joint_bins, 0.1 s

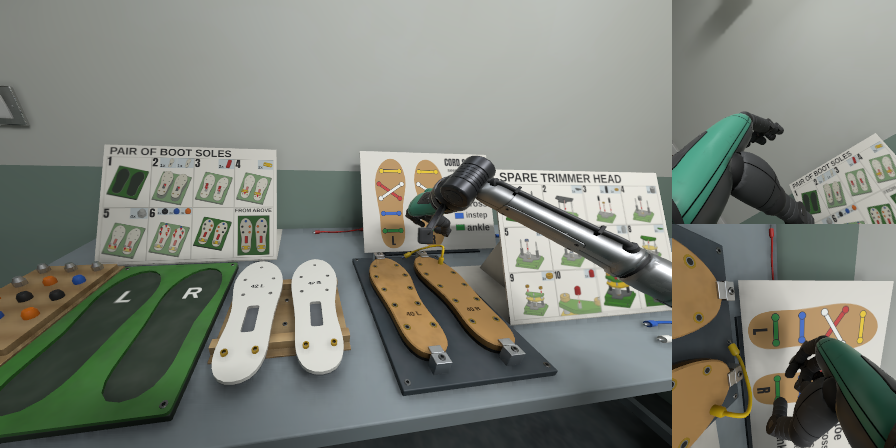R joints 103 54 -68 94 45 -73 -5, 703 -324 108, 33 -61 -73, 88 48 0, 15, tips 17 26 106, 17 68 108, 7 44 74, -10 40 66, -21 39 60. L joints 149 65 -64 117 67 -85 49, 474 236 454, 76 1 -66, -66 0 -76, 96, tips 15 12 123, 21 -106 124, 4 -106 125, -13 -107 122, -28 -104 102. Torso joints 116. Base. Head -8 6. Camera 235 -13 329, 91 -14 -39, -13 -99 4

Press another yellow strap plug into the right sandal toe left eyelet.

128 126 128 127 126 126 132 40 128 128 128 128 128 128 128 128 128 128 128 128 128 128 128 128 128 128 128 128 128 128 255 128 128 128 128 128 128 128 128 128 128 128 128 128 128 128 128 128 128 128 128 128
